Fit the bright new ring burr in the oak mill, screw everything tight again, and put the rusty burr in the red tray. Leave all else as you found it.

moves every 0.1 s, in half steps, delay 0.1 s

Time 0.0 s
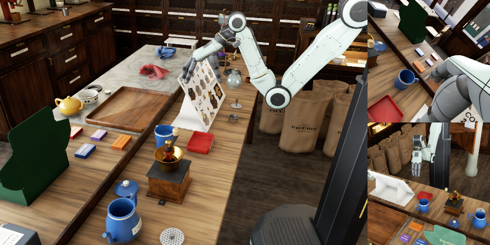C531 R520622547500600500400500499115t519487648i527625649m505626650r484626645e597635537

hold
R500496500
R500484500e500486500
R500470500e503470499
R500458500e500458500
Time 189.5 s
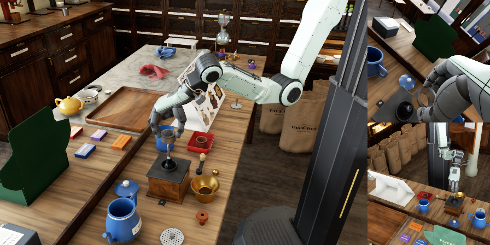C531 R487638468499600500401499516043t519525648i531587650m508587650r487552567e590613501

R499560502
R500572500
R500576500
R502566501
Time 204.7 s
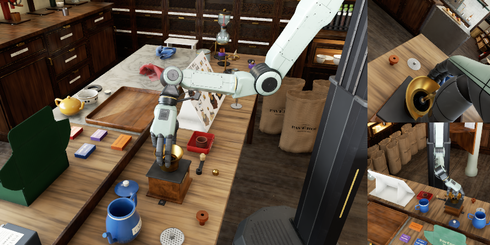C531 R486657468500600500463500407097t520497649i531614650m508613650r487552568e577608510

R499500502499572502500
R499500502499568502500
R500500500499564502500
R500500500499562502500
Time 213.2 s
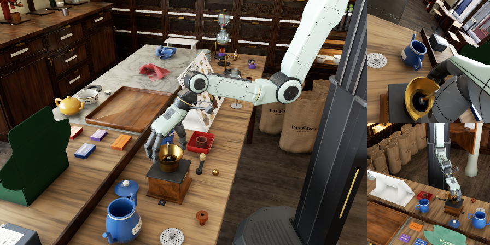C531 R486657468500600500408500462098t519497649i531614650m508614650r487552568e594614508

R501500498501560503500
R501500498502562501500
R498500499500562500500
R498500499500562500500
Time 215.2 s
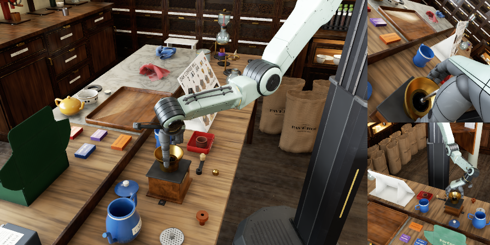C531 R486657468499600500508500600098t520497649i531614650m508613650r487552568e562592481

R500500500500494500500
R500500500500466500500t500499500i500501500m500501500
R500500500500438500500i500501500m500501500
R502500501500424500500t500498500i500502500m500502500
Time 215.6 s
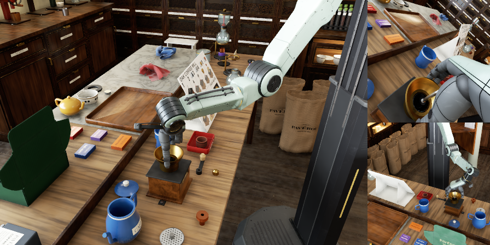C531 R486657468500600500491500600102t520495648i531616650m508615650r487552568e569598484

R502500501500420500500t500495500i500506500m500507500r500499502
R502500501502420501500t500496500i500505500r500498506
R500502500501420503500i500502500m500504500
R500502500499422502500r500499506
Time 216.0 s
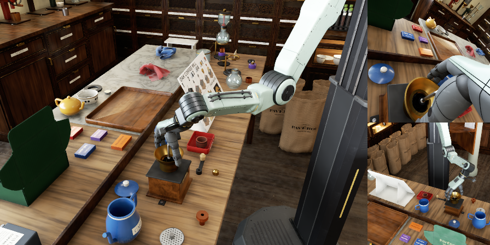C531 R486657468500600501436500577112t520490648i531622650m508622650r487551571e584609493

R502502501500424500500r500499506
R500500500500428500500r500499505
R500502500497432501500r500499504
R500502500497434501500i500501500r500499502
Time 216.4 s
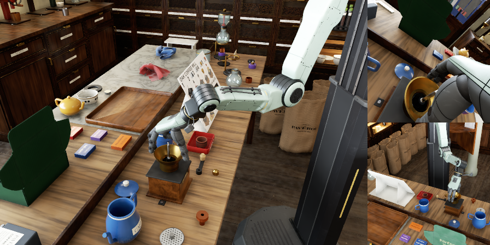C531 R486657468500600501403500524112t520490648i531621650m508622650r487549579e593614502

R500502500499436502500
R500500500498438499500
R500500500498440499500
R500500500497442501500
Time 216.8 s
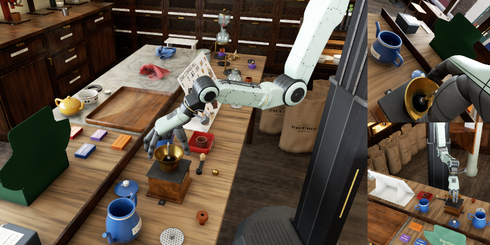C531 R486657468500600501403500477112t520490648i531622650m508622650r487548580e595615507

R500502500498442499500
R500502500500440500500
R500500500500438500500
R500500500498438499500
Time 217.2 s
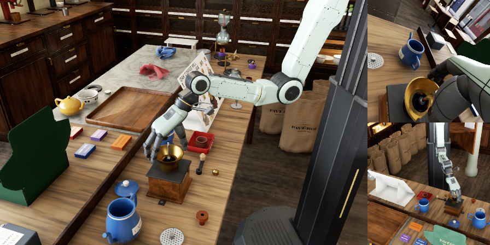C531 R486657468499600501420500441112t520490648i531622650m508622650r487548580e590613509

R500500500499434497500
R500500500501430498500
R497500501501426498500
R498500499501422498500
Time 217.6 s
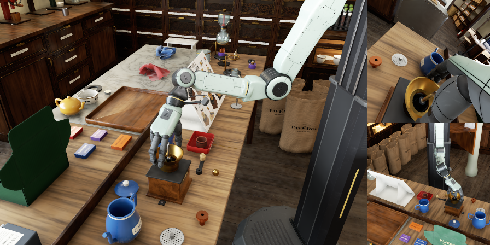C531 R486657468499600501459500409112t520490648i531622650m508622650r487548580e577608510

R500500500499420497500
R500500500499420497500
R500498500500422500500
R500498500500432500500
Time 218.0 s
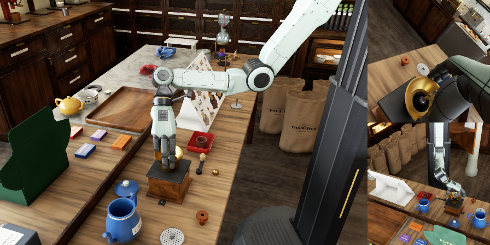C531 R486657468499600500518500402112t520490648i531622650m508622650r487548580e559597508

R500498500501460498500
hold
hold
hold
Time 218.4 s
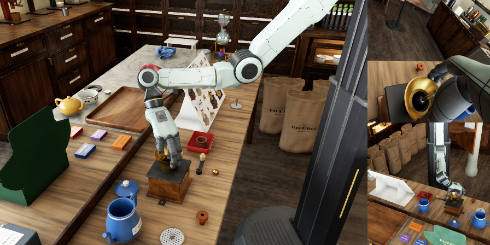C531 R486657468499600500543500409112t520490648i531622650m508622650r487548580e553592506

Rt500503500i500498500m500498500
Rt500506500i500495500m500495500
Rt500506500
Rt500505500i500496500m500495500
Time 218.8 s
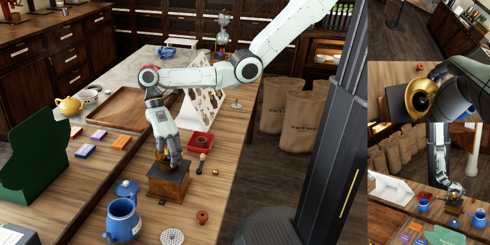C531 R486657468500600500542500409105t520495649i531618650m508619650r487548580e553592506

R502500501500502500500t499500500i500496500m500495500
Ri500496500m501495500
Ri500501500m501500500
R500500500t501508501i500499500m500499500
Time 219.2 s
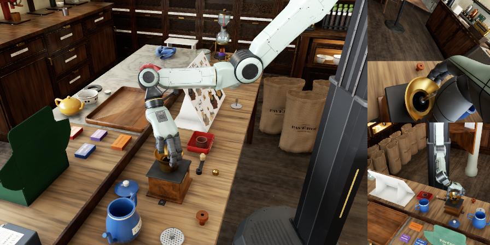C531 R486657468500600500541500409101t519494648i531615650m508614650r487548580e554593506

R500500500500502500500t501514502i500497501m500497500r500500497
Rt501517502i500493501m500494500r500500496
Rm500493500
R501500498500506500500r500500496
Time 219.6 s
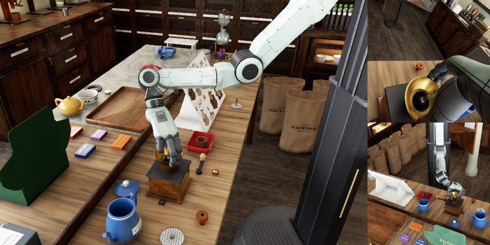C531 R486657468499600500540500409098t519498649i531615650m508614650r487548576e554593506

R501500498500532500500t501514501
R500500500500562500500i499494501r500500497
R502500501500576500500t500514501r500501497
R503500499499578502500
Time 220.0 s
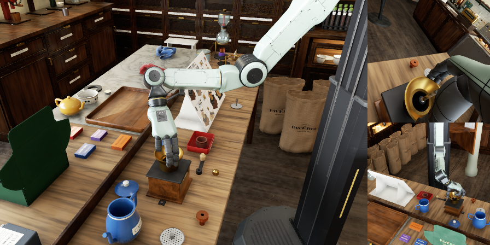C531 R486657468500600501510501401098t520498649i531615650m508614650r487548573e565602509

R501500498499578502500r500501497
R501500498499578502500
R501500498499574502500r500501497
R500500500500572500500
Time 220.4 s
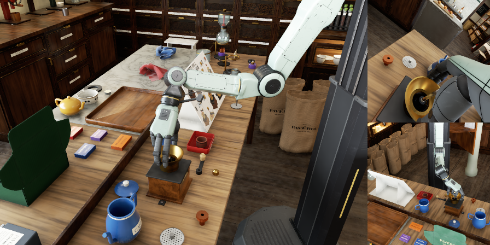C531 R486657468500600500454500411098t518498649i531615650m508614650r487550570e582611510

R498500499500568500500
R498500499501564503500r499502499
R499500497501562503500
R499500497500560500500
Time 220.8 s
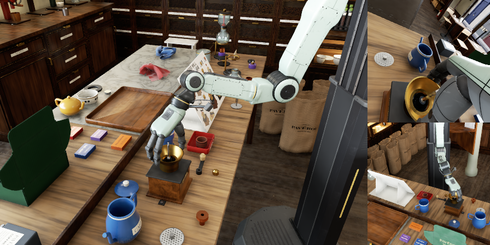C531 R486658468500600500413500450098t518498649i531615650m508614650r486552567e592614509

R498500499500560500500
R498500499502560501500
R498500499502560501500
R498500499502560501500
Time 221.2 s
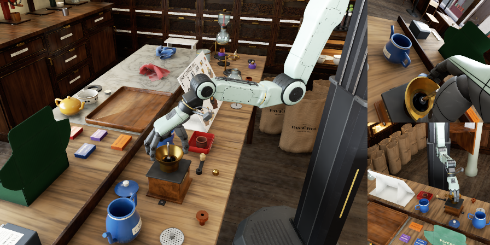C531 R487658468500600500401500488098t519498649i531615650m508614650r486552567e595615506

R498500499502562501500
R498500499502566501500
R498500499500568500500
R497500501500570500500
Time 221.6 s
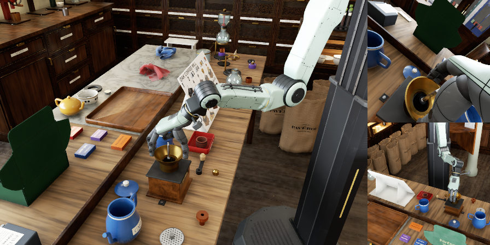C531 R487658468500600499406500535098t518498648i531615650m508614650r486552567e591613500

R497500501503574499500
R498500499503578499500
R498500499501580498500
R497500501501580498500t503514502
